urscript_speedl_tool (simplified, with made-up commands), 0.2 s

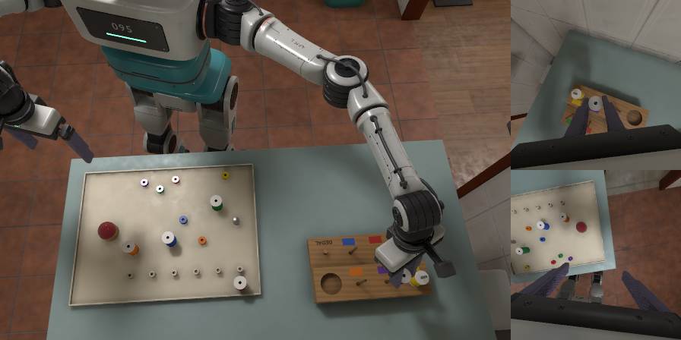R -443 787 378, 0 100 0, -97 0 25, 128. L 317 864 110, 19 94 -28, -84 1 -55, 31. Base. Camera 1030, 0 92 38, 100 0 0

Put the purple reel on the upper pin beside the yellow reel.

right: speedl(in_tool([0.000, 0.000, 0.000, 0.00, 0.00, 0.00]), a=5)
right: rq_move(0)
left: speedl(in_tool([-0.011, -0.001, 0.024, 0.00, 0.00, 0.00]), a=5)
left: rq_move(202)
set_base([0.000, 0.000, 0.00])
